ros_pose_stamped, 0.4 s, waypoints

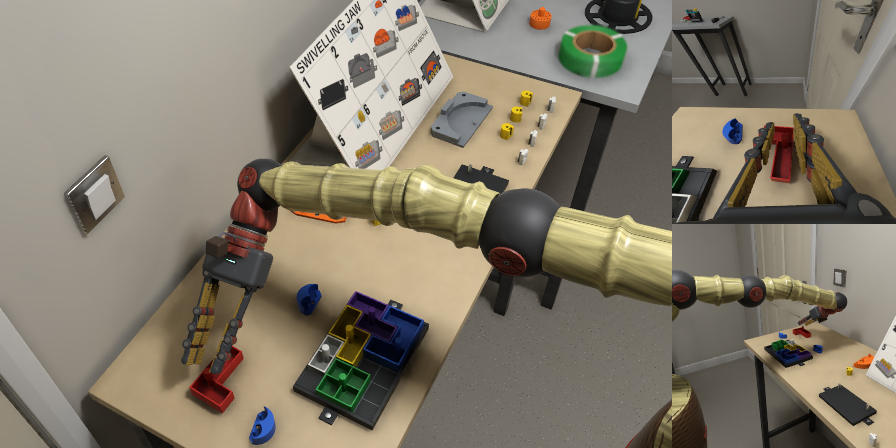R 718 444 75, -31 76 -56, 93 37 -1, 31. Base. Camera 148 651 1014, 50 -43 -75, -69 -72 -5
pose: {position: {x: 0.7181, y: 0.4443, z: 0.0749}, orientation: {x: -0.496, y: -0.732, z: -0.258, w: 0.389}}
gripper: {position: 0.0306}
base: {forward: 0.0000, left: 0.0000, turn_left: 0.000}

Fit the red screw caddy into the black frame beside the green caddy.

pose: {position: {x: 0.7178, y: 0.4444, z: 0.0598}, orientation: {x: -0.497, y: -0.732, z: -0.259, w: 0.388}}
gripper: {position: 0.0297}
